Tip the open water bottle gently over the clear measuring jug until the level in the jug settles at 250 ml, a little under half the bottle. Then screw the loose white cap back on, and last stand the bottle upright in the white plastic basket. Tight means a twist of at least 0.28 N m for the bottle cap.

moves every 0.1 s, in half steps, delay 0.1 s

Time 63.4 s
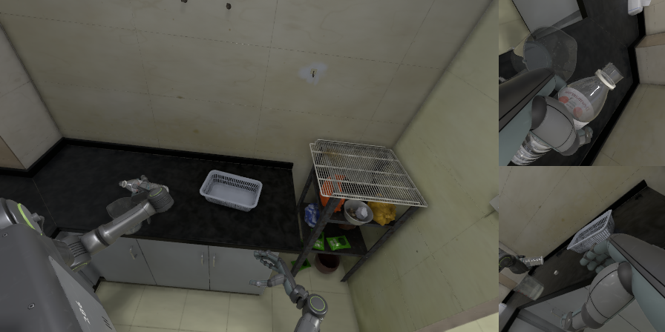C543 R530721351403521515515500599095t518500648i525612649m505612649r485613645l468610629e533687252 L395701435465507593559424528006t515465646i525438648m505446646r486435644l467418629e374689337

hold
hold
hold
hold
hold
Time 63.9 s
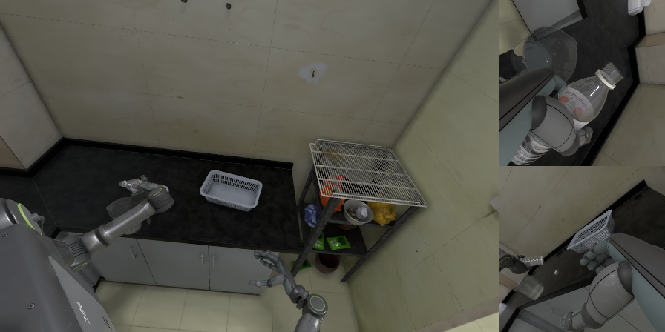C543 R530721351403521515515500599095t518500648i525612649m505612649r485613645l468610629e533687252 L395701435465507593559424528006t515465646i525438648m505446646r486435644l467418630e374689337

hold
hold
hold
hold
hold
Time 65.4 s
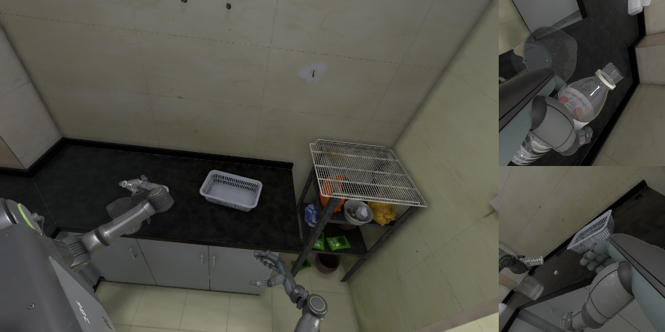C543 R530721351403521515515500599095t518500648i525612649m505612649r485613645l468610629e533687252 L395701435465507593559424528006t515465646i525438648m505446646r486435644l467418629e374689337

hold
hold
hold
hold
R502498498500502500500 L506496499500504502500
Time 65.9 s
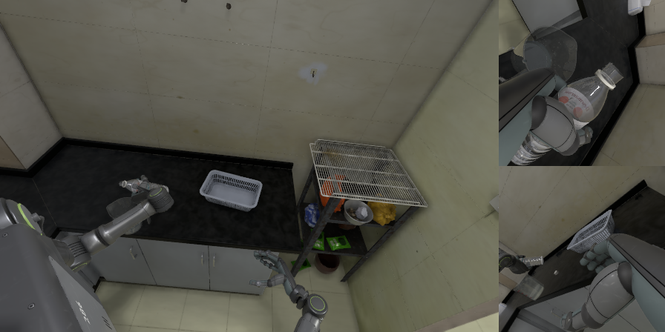C543 R530721351403521515515500599095t518500648i525612649m505612649r485613645l468610629e533687252 L395701435465507593559424528006t515465646i525438648m505446646r486435644l467418629e374689337

R502496500 L512494499500506504500
R506496501 L524492501499512508500
R508494503502502500500 L534488502499516510500
R509494505502504500500 L548486504498522514500
R511492505 L560482505500528520500
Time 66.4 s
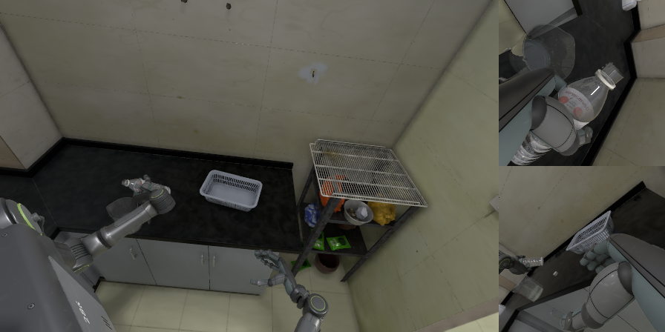C543 R531720352404521516516500599095t518500648i525612649m505612649r485613645l468610629e534687252 L399700436470506595564427525006t515465646i525438648m505446646r486435644l467418629e376690336

R513490508502506500500 L572480505499534524500
R517488510 L580478504499536528500
R521488511502506498500 L586478504500538532500
R523488513502508498500 L588478503502540532500
R524486515502508498500 L591480501502542534500
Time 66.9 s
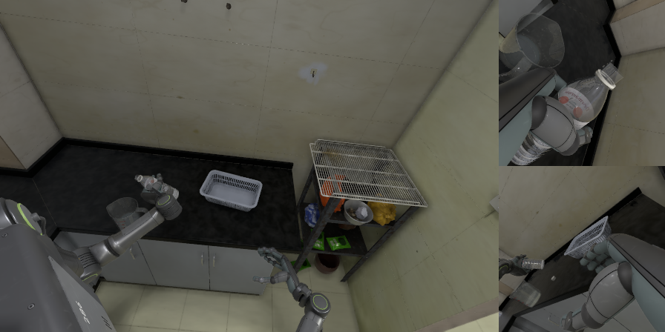C543 R534718354404521520520498598095t518500648i525612649m505612649r485613645l468610629e535686252 L415696438493503600581442507006t515465646i525438648m505446646r486435644l467418629e386694329

R526484517502510498500 L593482499504542533500
R528482518502510498500 L597484496506542533500
R530482520502510498500 L599484494508542531500
R534480522502510498500 L606484491511544528500
R536480522502512498500 L608484489511546524500
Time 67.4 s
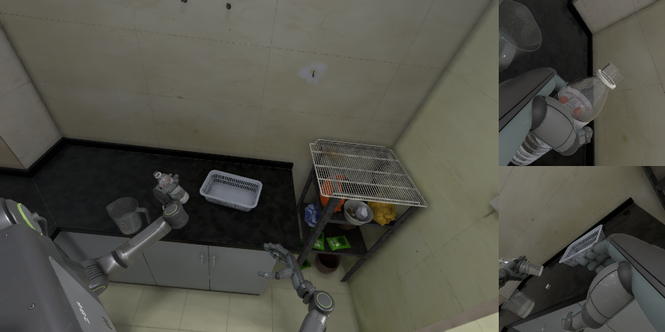C543 R540715359406522526526497597095t518500648i525612649m505612649r485613645l468610629e538684253 L435693438520501598590461482006t515465646i525438648m505446646r486435644l467418629e394697321

R538478523502512498500 L612486488514548520500
R536478522502514498500 L615486486516548518500
R537476525502514498500 L617486482516550514500
R535478524502514498500 L617484480519550512500
R537478525502514498500 L618484478517550508500
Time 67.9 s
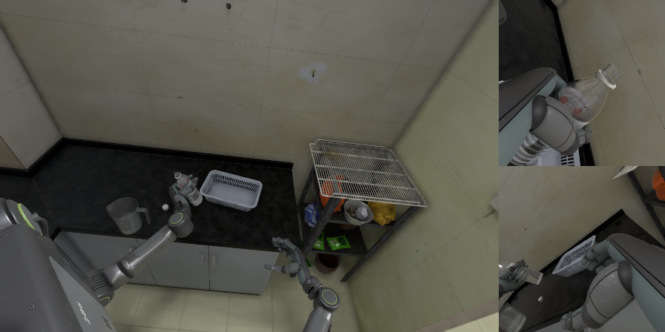C543 R547712364409523534534495594095t518500648i525612649m505612649r485613645l468610629e541683255 L458690435549496587584475452006t515466646i525438648m505446646r486436644l467418629e400699314

R535478524504512500500 L616484476519550506500
R537478525504512500500 L616484474518552504500
R537476525502512498500 L616484474518552504500
R537476525502514498500 L614484472518552504500
R538476523502514498500 L614484472518552504500
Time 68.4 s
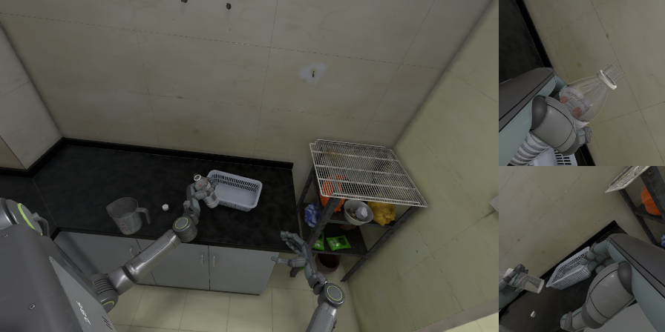C543 R554708369412522542541494591095t518500648i525612649m505612649r485613645l468610629e544680257 L482687430574489566565486425006t515465646i525438648m505446646r486436644l467418629e404699312

R538476523502514498500 L613484467516552504500
R538476523502514498500 L613484467516552504500
R535476524502514498500 L613484465516552504500
R535476524502514498500 L611484465515552506500
R536476522502514498500 L611486465513554506500
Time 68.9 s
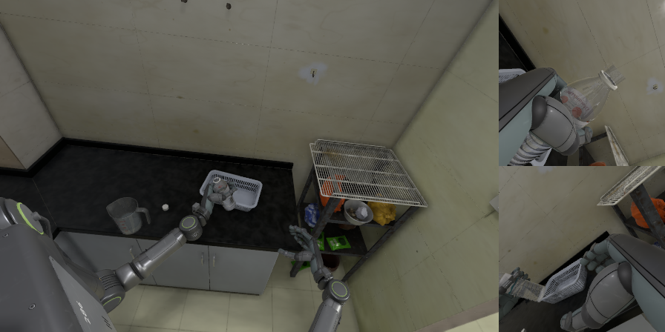C543 R562703375416523550549492587095t518500648i525612649m505612649r485613645l468610629e546678259 L505685423592486537537497407006t515465646i525438648m505446646r486436643l467419629e409698317

R536476522502514498500 L611484465513554506500
R536476522502514498500 L609484463513554508500
R536476522504514498500 L609484463513552508500
R534476522502514498500 L610486461511552509500
R532478520502512498500 L610486461511552509500
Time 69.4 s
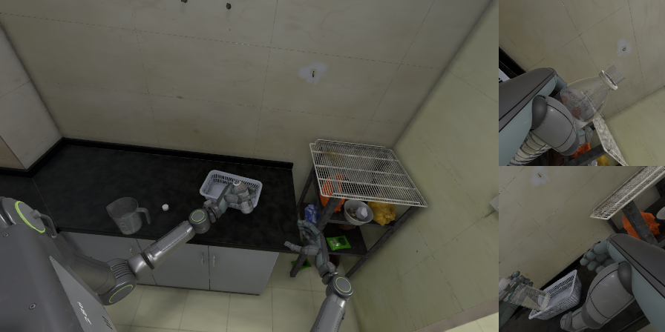C543 R568700379421522557556490582095t518500648i525612649m505612649r485613645l468610629e548676260 L524682415599488506507506400006t515466646i525439648m505446646r486436643l467419629e414697324

R530478520502512498500 L610482459509552511500
R528480518502510498500 L610480459509552511500
R526480517502510498500 L610478457508552513500
R524482515502510498500 L608476455508552515500
R523484513502510500500 L607474453508552517500
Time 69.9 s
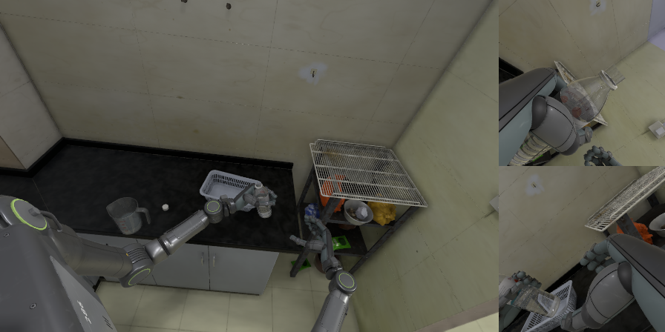C543 R575696384426523563562489578095t518500648i525612649m505612649r485613645l468610629e551674263 L547679404595497469470512405006t515466646i525439648m505446646r486436643l467419629e427691338

R519484510502508500500 L605472452508552517500
R517486508500506500500 L598472454506548517500
R515488508500506498500 L590472457506544517500
R511490505500506498500 L575474461504536517500
R507490505 L560476467504530515500
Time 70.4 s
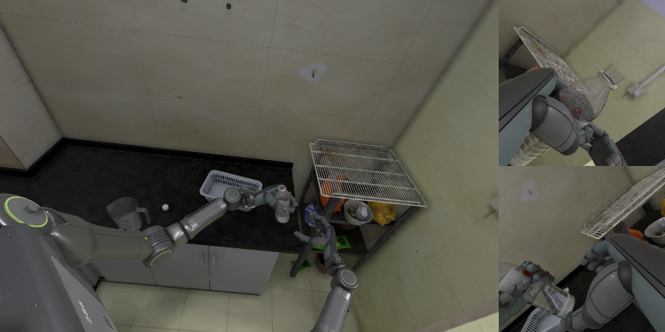C543 R579694386429523566565488575095t518500648i525612649m505612649r485613645l468610629e552672264 L565676395581508442441511420006t516466646i525439648m505446646r486436643l467419629e443681349

R506492503 L543480475503522510500
R504492502500502500500 L530484482503516508500
L518488488
R500496500500502500500
L502494496
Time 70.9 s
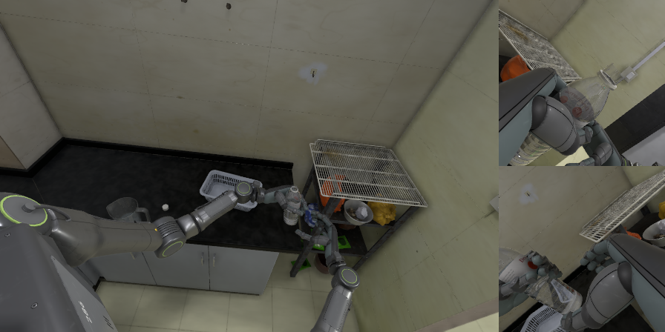C543 R580693387430523567567488574095t518500648i525612649m505612649r485613645l468610629e552672264 L572674391574512434433509427006t516466646i525439648m505446646r486436643l467419629e449676353

R498498498
hold
L498498498502500502500t503484497i499509498m500501501
hold
L498496498
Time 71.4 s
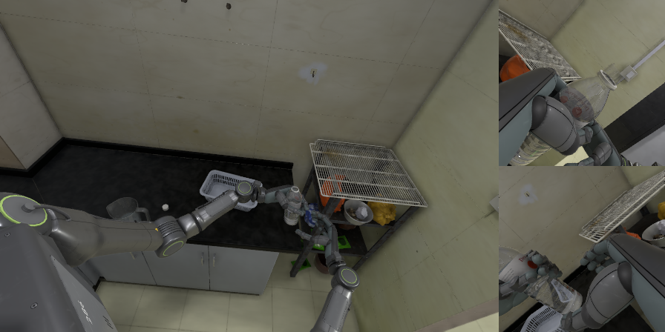C543 R580693387430523568567488573095t518500648i525612649m505612649r485613645l468610629e552672264 L572674391574513434433508427007t515466647i525437649m505447647r486436643l467419629e449676353

hold
hold
hold
hold
hold
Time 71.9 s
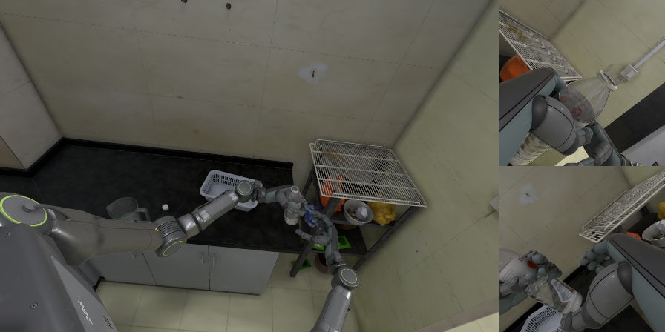C543 R580693387430523568567488573095t518500648i525612649m505612649r485613645l468610629e552672264 L572674391574513434432508427007t515466647i525437649m505447647r486436643l467419629e449676353

R497496496 L496496500
hold
hold
hold
hold
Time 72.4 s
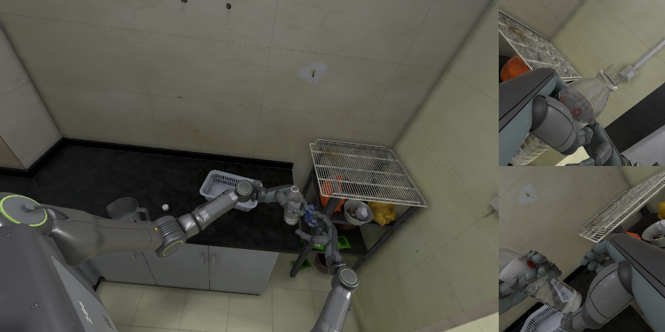C543 R580693387430523568567488573095t518500648i525612649m505612649r485613645l468610629e552672264 L571673391574513434432508427007t515467647i525437649m505447647r486436643l467419629e449676353

hold
hold
hold
hold
hold
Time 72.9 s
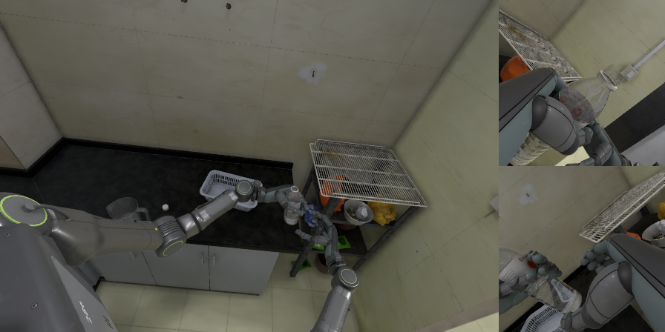C543 R580693387430523568567488573095t518500648i525612649m505612649r485613645l468610629e552672264 L571673391574513434432508427007t515467647i525437649m505447647r486436643l467419629e449676353

hold
Lt505484496i499511495m500500499
hold
hold
hold
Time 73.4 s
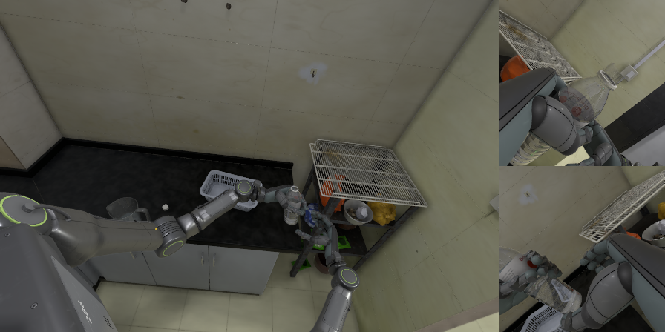C543 R580693387430523568567488573095t518500648i525612649m505612649r485613645l468610629e552672264 L571673391574513434432508427004t516465646i525441647m505447646r486436643l467419629e449676353

hold
hold
Lt503486497i499506498
hold
hold
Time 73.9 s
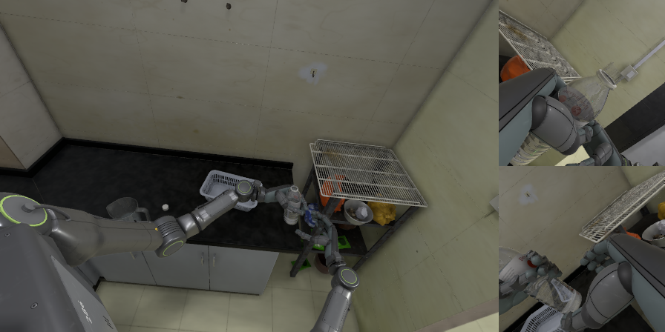C543 R580693387430523568567488573095t518500648i525612649m505612649r485613645l468610629e552672264 L571673391574513434432508427003t516465646i525440647m505447646r486436643l467419629e449676353

hold
hold
hold
hold
hold
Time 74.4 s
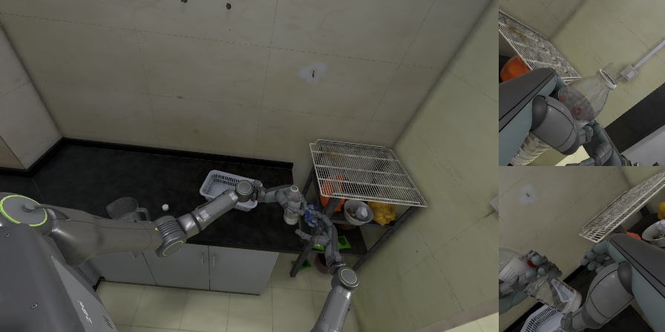C543 R580693387430523568567488573095t518500648i525612649m505612649r485613645l468610629e552672264 L571673391574513434432508427004t516465646i525440648m505447646r486436643l467419629e449676353

hold
Lt502486497
hold
hold
hold
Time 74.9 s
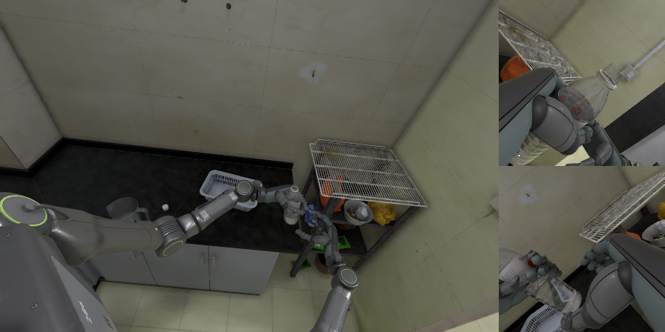C543 R580693387430523568567488573095t518500648i525612649m505612649r485613645l468610629e552672264 L571673391574513434432508427004t515465646i525440648m505447646r486436643l467419629e449676353

hold
hold
hold
hold
hold
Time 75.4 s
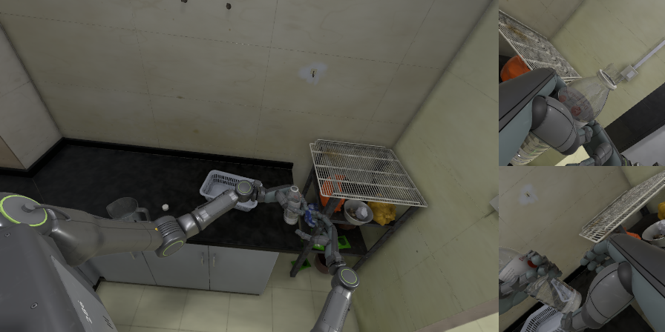C543 R580693387430523568567488573095t518500648i525612649m505612649r485613645l468610629e552672264 L571673391574513434432508427004t515465646i525440648m505447646r486436643l467419629e449676353

hold
hold
hold
hold
hold
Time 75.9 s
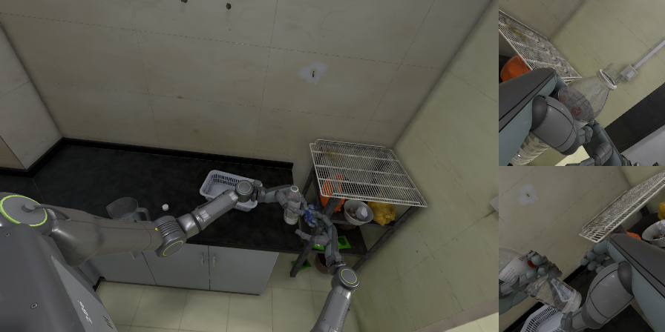C543 R580693387430523568567488573095t518500648i525612649m505612649r485613645l468610629e552672264 L571673391574513434432508427004t515465646i525440648m505447646r486436643l467419629e449676353

hold
hold
hold
hold
hold
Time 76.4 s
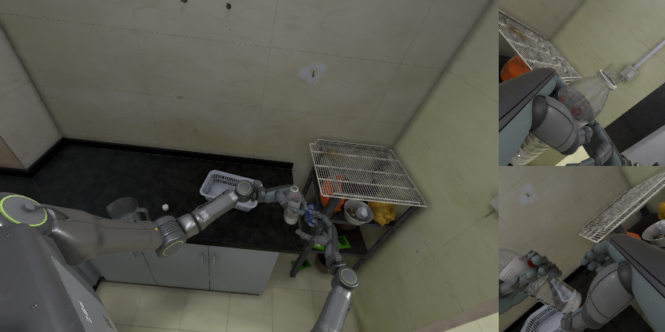C543 R580693387430523568567488573095t518500648i525612649m505612649r485613645l468610629e552672264 L571673391574513434432508427004t515465646i525440648m505447646r486436643l467419629e449676353

hold
hold
hold
hold
hold
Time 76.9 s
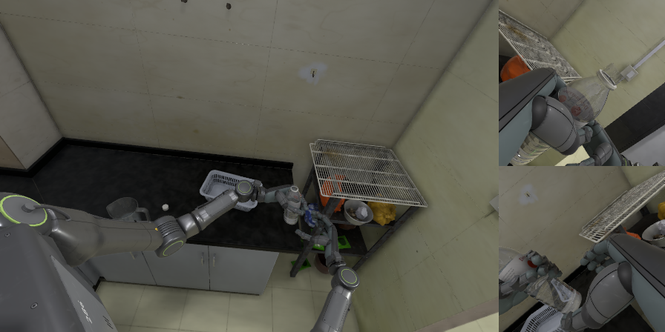C543 R580693387430523568567488573095t518500648i525612649m505612649r485613645l468610629e552672264 L571673391574513434432508427004t515465646i525440648m505447646r486436643l467419629e449676353

hold
hold
hold
hold
hold
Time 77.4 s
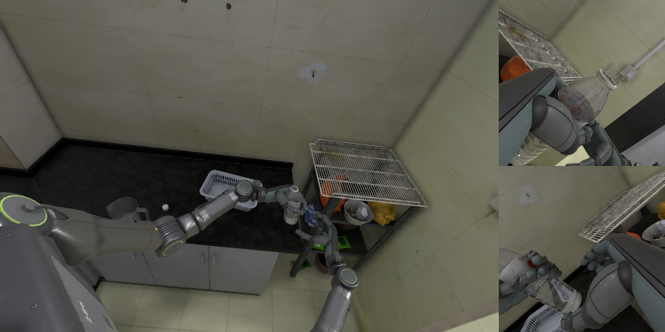C543 R580693387430523568567488573095t518500648i525612649m505612649r485613645l468610629e552672264 L571673391574513434432508427004t515465646i525440648m505447646r486436643l467419629e449676353

hold
hold
hold
hold
hold
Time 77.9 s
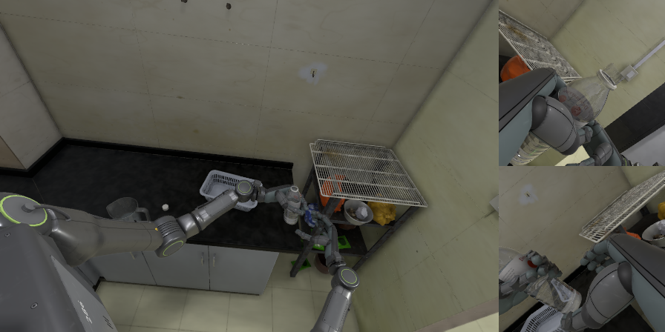C543 R580693387430523568567488573095t518500648i525612649m505612649r485613645l468610629e552672264 L571673391574513434432508427004t515465646i525440648m505447646r486436643l467419629e449676353

Lt502485497i499507498
hold
hold
hold
hold
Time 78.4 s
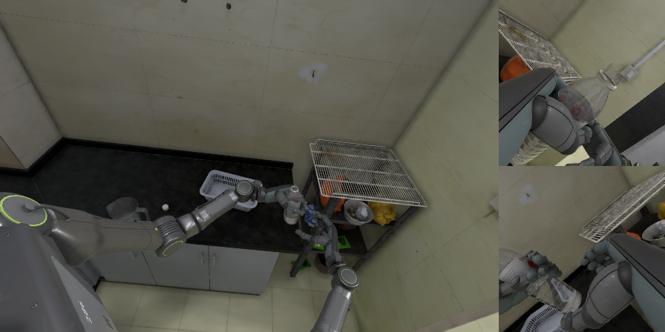C543 R580693387430523568567488573095t518500648i525612649m505612649r485613645l468610629e552672264 L571673391574513434432508427005t514465646i525438649m505447646r486436643l467419629e449676353

hold
hold
hold
hold
hold
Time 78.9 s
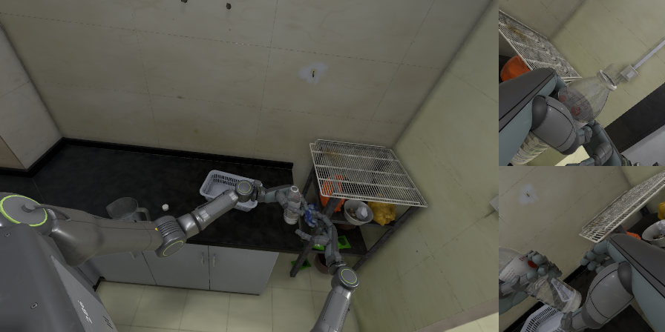C543 R580693387430523568567488573095t518500648i525612649m505612649r485613645l468610629e552672264 L571673391574513434432508427005t514465646i525438649m505447646r486436643l467419629e449676353

hold
hold
hold
hold
hold
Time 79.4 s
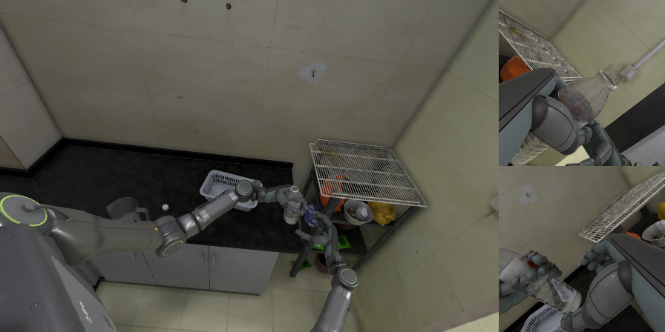C543 R580693387430523568567488573095t518500648i525612649m505612649r485613645l468610629e552672264 L571673391574513434432508427005t514465646i525438649m505447646r486436643l467419629e449676353

hold
hold
hold
hold
hold
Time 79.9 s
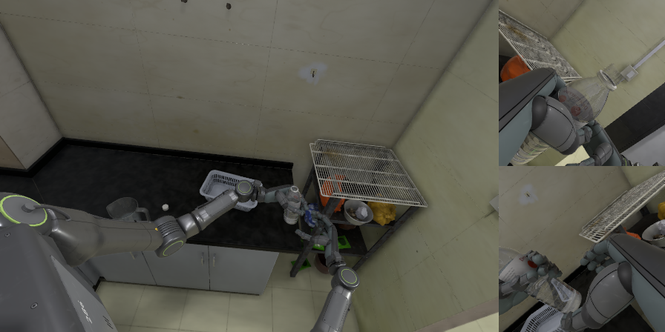C543 R580693387430523568567488573095t518500648i525612649m505612649r485613645l468610629e552672264 L571673391574513434432508427005t514465646i525438649m505447646r486436643l467419629e449676353

hold
hold
hold
hold
hold
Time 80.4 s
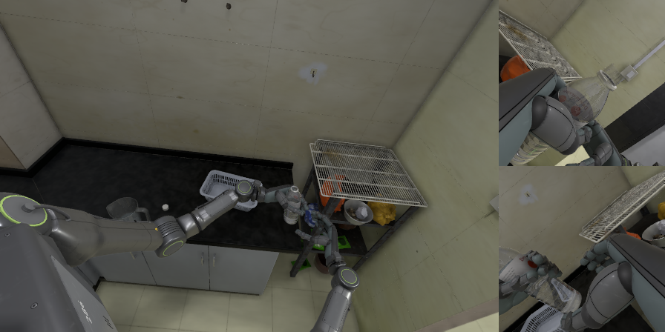C543 R580693387430523568567488573095t518500648i525612649m505612649r485613645l468610629e552672264 L571673391574513434432508427005t514465646i525438649m505447646r486436643l467419629e449676353

hold
hold
hold
Lt504486497i499510496
hold
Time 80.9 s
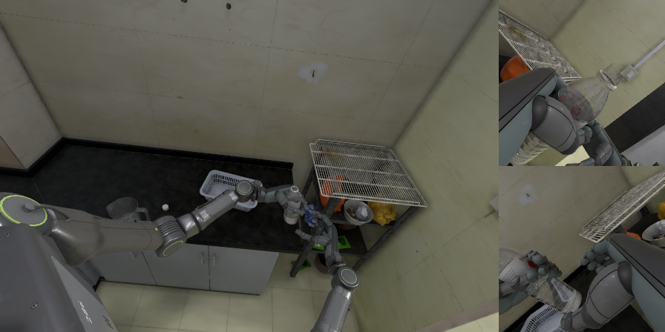C543 R580693387430523568567488573095t518500648i525612649m505612649r485613645l468610629e552672264 L571673391574513434432508427004t514465646i525438649m505447646r486436643l467419629e449676353

hold
hold
hold
hold
hold
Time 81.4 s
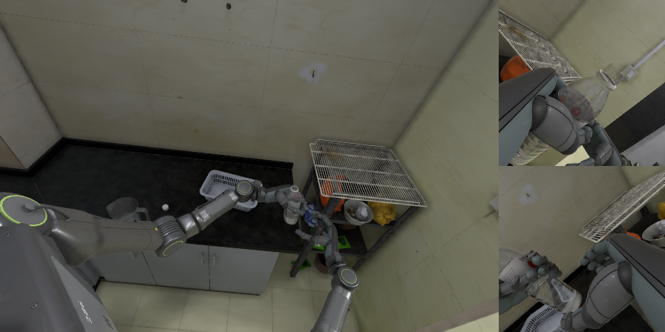C543 R580693387430523568567488573095t518500648i525612649m505612649r485613645l468610629e552672264 L571673391574513434432508427004t515465646i524440648m505447646r486436643l467419629e449676353

hold
hold
hold
hold
hold
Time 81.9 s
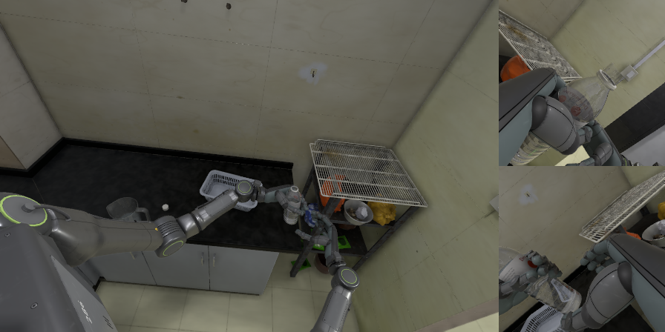C543 R580693387430523568567488573095t518500648i525612649m505612649r485613645l468610629e552672264 L571673391574513434432508427004t515465646i524440648m505447646r486436643l467419629e449676353

hold
hold
hold
hold
R490500503504502502500t500503500i500497500m500498500r500498500l500499500
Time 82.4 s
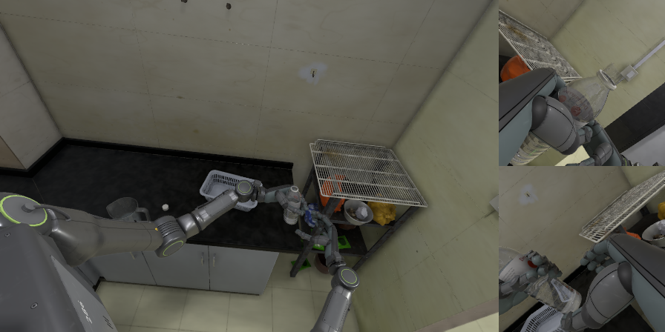C543 R580693387430523568567488573095t518500648i525612649m505612649r485613645l468610629e552672264 L571673391574513434432508427004t515465646i524440648m505447646r486436643l467419629e449676353

R481502510507504505500t500502500i500499500m500499500r500495500
R465504520513508508500t500511501i500494501m500497500
R452506530517510510500t500501500i500498500m500499500r500499500l499503499
R443506539517512512500t500501500i500499500r500499500
R440506547513510510500t500512500i500494500m500496500
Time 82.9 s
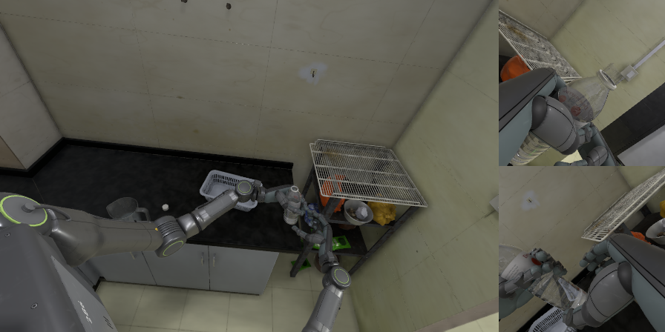C543 R574693391432514572571486569086t518505648i525608649m505610649r485609645l468606630e546673266 L571673391574513434432508427004t515465646i524440648m505447646r486436643l467419629e449676353

R439506553t500500499i500499500m500499500
R443504555t500504500i500498500m500498500
R445504554t500493500i500502500
R450502550t500496500m500499500 Lt502485497i500507498
R456502545
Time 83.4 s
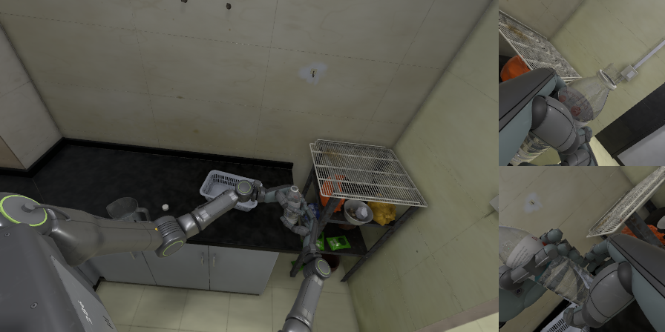C543 R564694402434509574573485567083t518506648i525606650m505607649r485608645l468607630e541670275 L571673391574513434433508427004t515465646i525440648m505447646r486436643l467419629e449676353

R463500536500500500500
R470500529
R475500521
R482498514
hold
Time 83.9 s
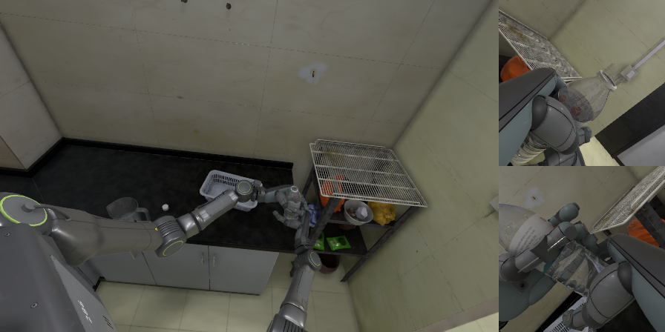C543 R558695408434509574573485567084t518505648i525606650m505607649r485608645l468607630e540666281 L571673391574513434433508427005t514465646i525438649m505447646r486436643l467419629e449676353

hold
hold
hold
Lt504485497i499510497
hold
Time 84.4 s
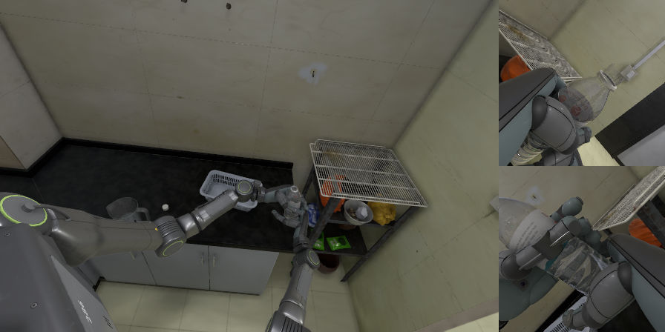C543 R558695409434509574573485567084t518505648i525606650m505607649r485608645l468607630e539664282 L571673391574513434432508427005t514465646i525438649m505447646r486436643l467419629e449676353

hold
hold
hold
hold
R498496496t500502500m500498500r500498500l499499500
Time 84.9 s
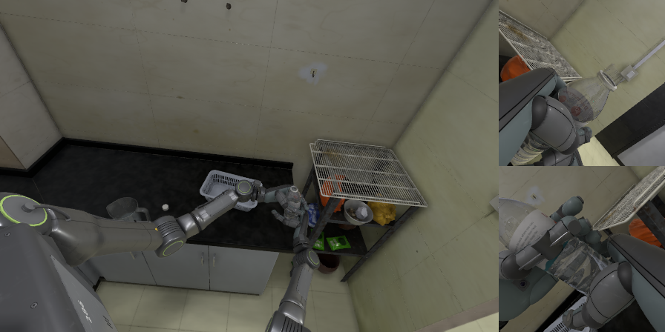C543 R558695409434509574573485567084t518505648i525606650m505607649r485608645l468607630e539664282 L571673391574513434432508427005t514465646i526437649m505447646r486436643l467419629e449676353

Rt500505500i500497500m500495500r500495500l499496500
Rt500505500m500495500r500495500l499497500
Rt500505500i500497500m500495500r500495500l499500499 Lt505485497i498511496
Rt500505500i500496500m500495500r500495500l499503498
Rm500495500r500495500l499504498
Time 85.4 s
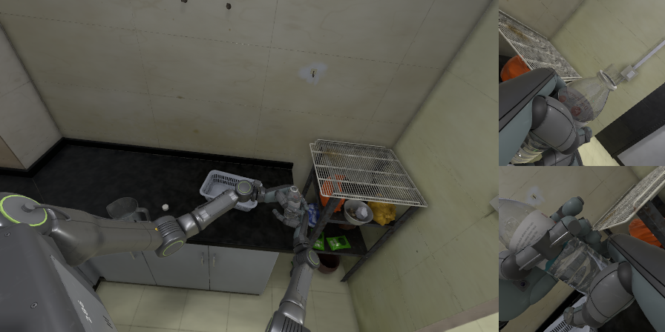C543 R558695409434509574573485567074t518510648i525603650m505601649r485602645l468598632e539665282 L571673391574513434432508427005t515465646i525438649m505447646r486436643l467419629e449676353

Rt500504500i500496500m500495500r500495500l499509498
Rt500504500i500496500m500495500r500495500
Rt500504500i500496500m500495500r500495500
Rt500504500i500496500m500495500r500495500
Rt500504500i500495500m500495500r500495500
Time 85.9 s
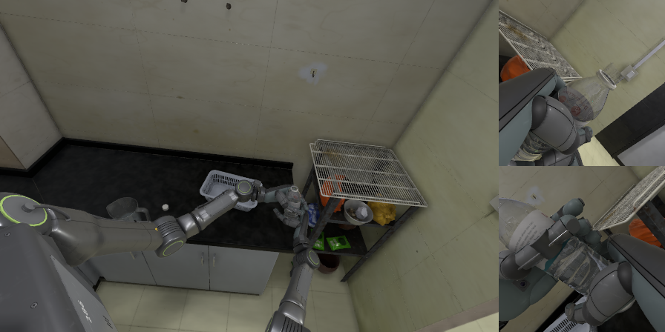C543 R558695409434509574573485567060t518517648i525596650m505593649r485593645l467605630e539665282 L571673391574513434432508427005t516465646i524438649m505447646r486436643l467419629e449676353

Rt500504500i500495500m500495500r500495500
Rt500504500i500495500m500495500r500495500
Rt500504500i500494500m500495500r500495500 Lt502485497i500511496
Ri500494500m500495500r500495500
Rt500503500i500494500m500495500r500495500
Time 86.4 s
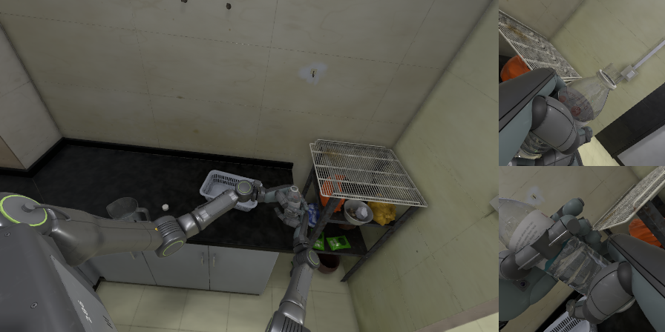C543 R558695409434509574573485567046t518522648i525588650m505585649r485586645l467605630e539665282 L571673391574513434432508427005t515465646i525439649m505447646r486436643l467419629e449676353

Rt500504500i500494500m500495500r500495500
Ri500494500m500495500r500495500
Rt500504500i500494500m500495500r500495500
Rt500504500i500494500m500495500r500495500
Rt500504500i500494500m500495500r500495500
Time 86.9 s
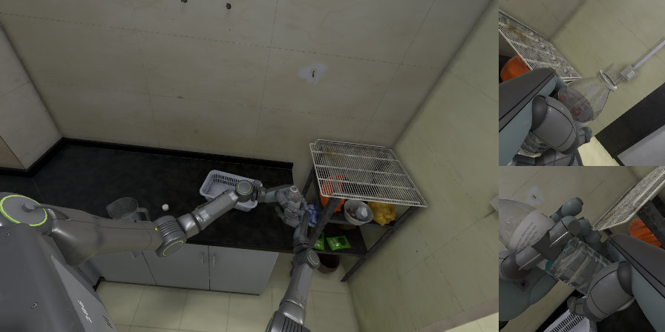C543 R558695409434509574573485567033t518527648i525579650m505577649r485578645l467605630e539665282 L571673391574513434432508427005t515465646i525439649m505447646r486436643l467419629e449676353

Rt499504500i500493500m500495500r500495500
Rt499504500i500493500m500495500r500495500
Rt500504500i500493500m500495500r500495500
Rt500499500i500493500m500495500r500495500
Rt500499500i500493500m500495500r500495500
